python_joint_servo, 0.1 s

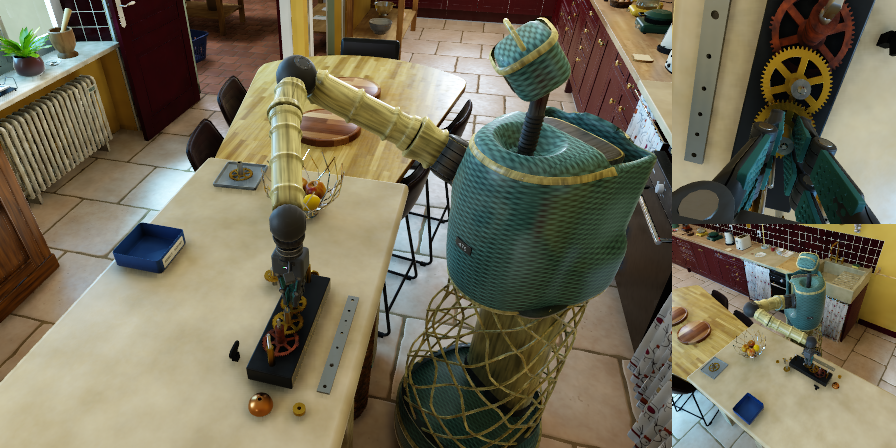R joints 125 36 55 114 111 67 19, 662 -106 118, 1 0 -100, 73 -68 0, 12. Torso joints 641. Base. Camera 990 737 1037, -38 -70 -61, -88 48 0
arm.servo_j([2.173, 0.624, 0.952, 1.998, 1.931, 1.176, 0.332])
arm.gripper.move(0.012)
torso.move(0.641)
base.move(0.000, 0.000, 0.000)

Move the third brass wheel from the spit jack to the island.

arm.servo_j([2.209, 0.631, 0.974, 1.988, 1.975, 1.217, 0.312])
arm.gripper.move(0.000)
